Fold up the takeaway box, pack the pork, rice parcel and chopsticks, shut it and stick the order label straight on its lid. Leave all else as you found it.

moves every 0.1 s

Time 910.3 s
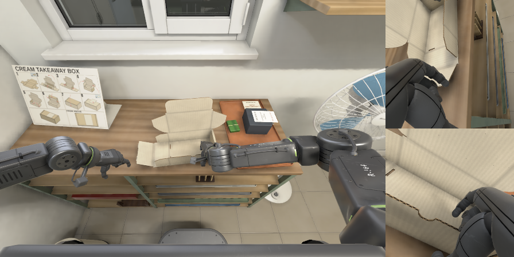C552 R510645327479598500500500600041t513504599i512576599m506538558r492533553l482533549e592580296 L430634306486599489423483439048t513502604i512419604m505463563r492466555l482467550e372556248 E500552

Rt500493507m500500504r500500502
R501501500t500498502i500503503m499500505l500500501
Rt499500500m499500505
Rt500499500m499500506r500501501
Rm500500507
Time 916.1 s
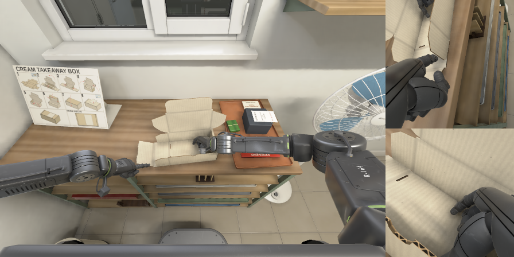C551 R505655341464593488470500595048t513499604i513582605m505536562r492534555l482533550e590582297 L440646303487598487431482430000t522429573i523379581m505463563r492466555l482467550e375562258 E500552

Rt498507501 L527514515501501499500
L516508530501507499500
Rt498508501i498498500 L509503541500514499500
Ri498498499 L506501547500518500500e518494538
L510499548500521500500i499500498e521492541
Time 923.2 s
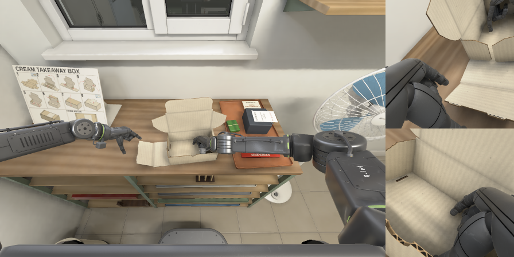C551 R505655341464593489470500595045t515500604i512580605m505536562r492534555l482533550e590582296 L435637337523596487443503418052t513504605i512416605m505463563r492466555l482467550e379559269 E500552

L494496507497480485500
L494497507497481485500
L494497507497481485500
L495498507497481485500
L495499507497480485500
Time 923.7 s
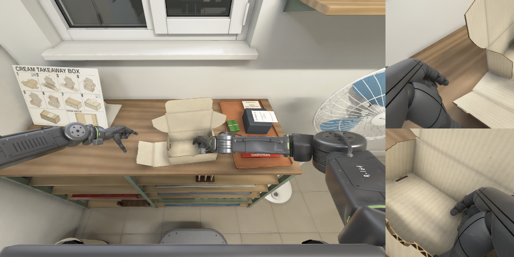C551 R505655341464593489470500595045t515500604i512580605m505536562r492534555l482533550e590582296 L433636340545589492467508406053t512506605i512416605m505463563r492466555l482467550e378562265 E500552

L495501506498480485500
Ri499495500 L495503506499481485500
L496507506500482484500
L497514506503484484500
L498522504506487485500
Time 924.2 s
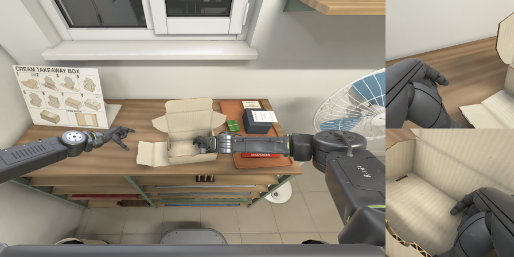C551 R505655341464593488470500595045t515500604i513581604m505536562r492534555l482533550e590582297 L432637343564577504493511401053t512506605i512416605m505463563r492466555l482467550e377569260 E500552

Ri499495501 L499533503511491487500
L499543501515494489500e529582467
L497539499514496492500e530571470
L495527497e522546478
Ri498495501
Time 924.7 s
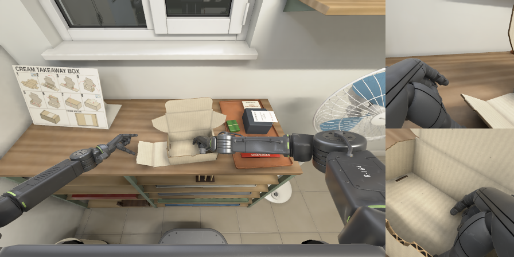C551 R505655341464593488470500595045t515501604i513581605m505536562r492534555l482533550e590582297 L432649345573565520504526403053t512506605i512416605m505463563r492466555l482467550e385593251 E500552

hold
hold
L501501500
L502500500
L511501501502498499500
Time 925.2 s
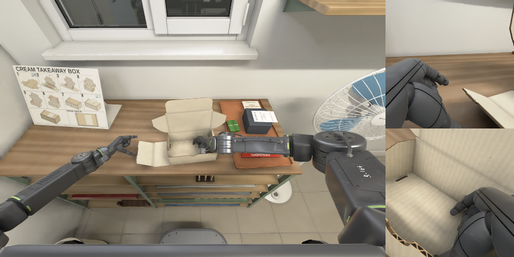C551 R505655341464593489470500595045t515501604i513580605m505536562r492534555l482533550e590583297 L432651345573564522505527404053t512506605i512416605m505463563r492466555l482467550e386595250 E500552

Rt497507500 L524503503504496498500e516522492
L534504504506495498500e524532489
L538504505506495497500e529535489
L536503504505495497500
L533502504503496497500
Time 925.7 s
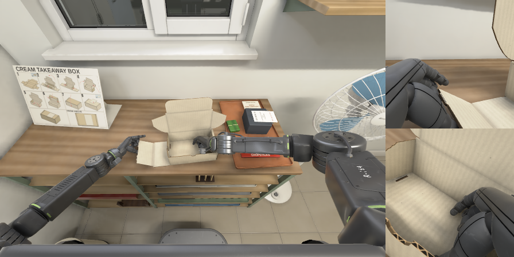C551 R505655341464593489470500595045t515501604i512581605m505536562r492534555l482533550e590583297 L443652346574560530511533406053t512506605i512416605m505463563r492466555l482467550e394606247 E500552

L526498503497499496500
Ri499496500 L518494503489503494500e491487518
L514492502483506492500
L513492503480508492500t502496501i500503501m500501499
L515493503480510491500t504489502i500510502m500500497r500500498l500500499e487472535
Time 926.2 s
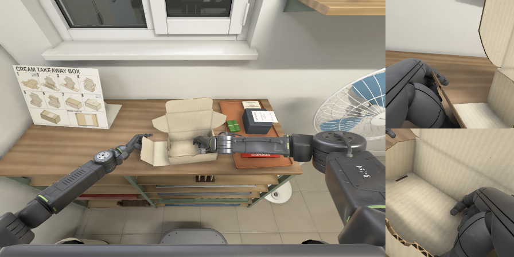C551 R505655341464593489470500595046t514500604i513581604m505536562r492534555l482533550e591583297 L452650347580557519509520402053t508505604i512417606m505463563r492466555l482467550e393602253 E500552

L516493504480510491500t505482503i501517503m500500497l501500498e494478534
Rt498507501 L520494505480511489500t506482503i501515502m500500497r500500497e503487532
L525494507481511488500t506505499i500491498m500500502r500500502l500500501e509494531
Rt498506501 L530495508482511486500t506512498i499485497m500500502r500500502e516500531
L533496507483511486500t506516497i499485497m500500503
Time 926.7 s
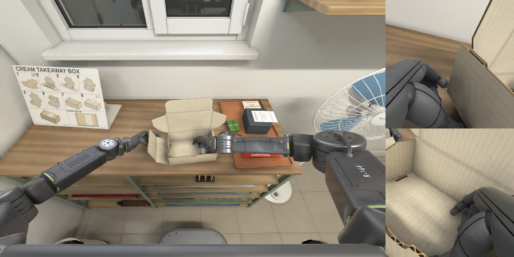C551 R505655341464593488470500595046t515500604i513580604m505536562r492534555l482533550e590582296 L459647348589545492495493400045t510500605i513421607m505463561r492467555l482467549e393597266 E500552

L534495502486509487500t506511497i500495498m500500501
L532493497488505489500t505507498i500499500
L524492495487501490500
L514491495483498491500t503502500e501499503
Rt497506501i498497501 L506491497480496492500t503500500e498495504
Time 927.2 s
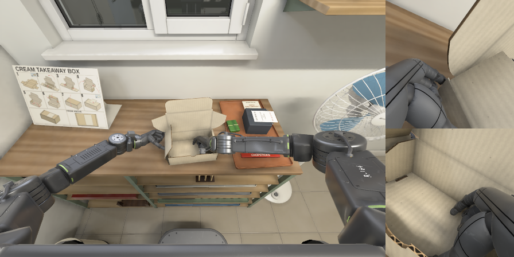C551 R505655341464593488470500595046t515500604i513580604m505536562r492534555l482533550e590582296 L470644347594527479486476404059t514511603i512416605m505463562r492466555l482467550e398598272 E500552

L502491500478495494500t502498501
L502492501477494495500t501496501
L502493502478492496500t499495502
L503494501480488498500t499495501
Ri498497500 L505495500484484501500t499495501i500502500
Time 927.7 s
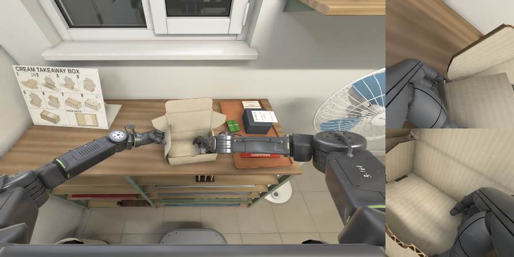C551 R505655341464593489470500595045t515501604i513580605m505536562r492534555l482533550e590582296 L471641348597514482492449414056t514508604i512415605m505463562r492466555l482467550e396593274 E500552

Rt497505500 L506496499489480504500t499495501
L507497498495478506500
L507499497503478506500i500502500
L506501495510480506500
L506504494515484506500e502484514
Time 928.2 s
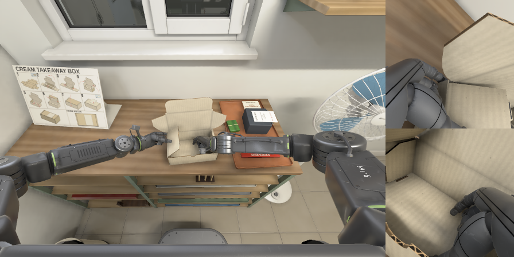C551 R505655341464593489470500595045t515501604i512580605m505536562r492534555l482533550e590583296 L474640348598520509519445418052t513504605i513416605m505463562r492466555l482467550e392581279 E500552

Ri498498500 L505506495519488506500t500499500i500502501e505502505
L504506496516493505500t499499500
L503504497510496503500t498500500
Lt497501500i500503501
Lt495502500
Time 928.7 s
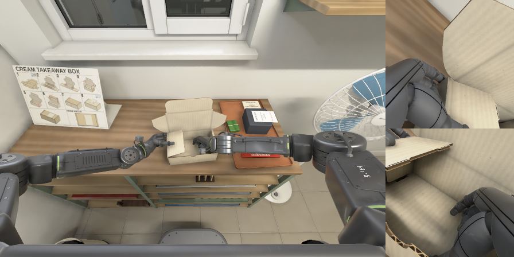C551 R505655341464593489470500595045t514500604i512580605m505536562r492534555l482533550e590583296 L475641347595522523530462413051t516503605i513415605m505463562r492466555l482467550e393582280 E500552

Ri499498500 L502502499
Lt494502499i499504501
Lt494502499i499505501
Rt497506501 Lt493502498
hold
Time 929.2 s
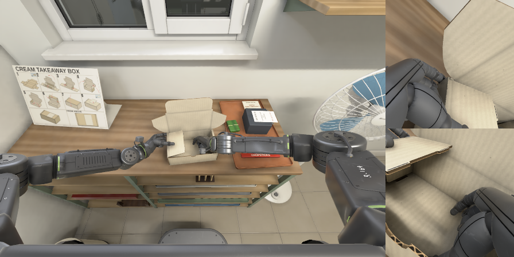C551 R505655341464593488470500595046t515500604i513580604m505536562r492534555l482533550e590582296 L475641347595522524531462413052t515504605i513416605m505463562r492466555l482467550e393582280 E500552

R500500498
R501486498501500500500 Lt493502499i499504501
R501468496503501503500
R502450493506502507500t499501500i499500500e523486491 Lt493500500
R501444488508504511500t500494499i501502500e527492484 Li500502501
